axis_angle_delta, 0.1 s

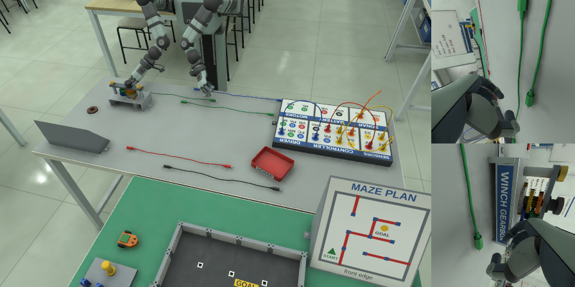R 563 -230 45, -2 -69 -72, 100 -3 0, 14, tips 15 21 90, 14 58 91, 6 36 62, -8 34 55. L 577 212 49, 1 70 -72, -100 2 0, 15, tips 14 -20 90, 14 -58 92, 5 -36 62, -9 -34 56. Base. Camera 1687 574 925, -65 -21 -73, -26 96 -5

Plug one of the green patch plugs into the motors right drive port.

right position: 0.1 0.0 -1.8; gripper: 1.5; thumb: 0.0 0.0 0.0; index: 0.0 0.0 0.0; middle: 0.0 0.0 0.0; ring: 0.0 0.0 0.0
left position: 0.1 0.2 -1.9; gripper: 1.5; thumb: 0.0 0.0 0.0; index: -0.1 0.0 0.0; middle: 0.0 0.0 0.0; ring: 0.0 0.0 0.0
base: 0.0 0.0 0.0
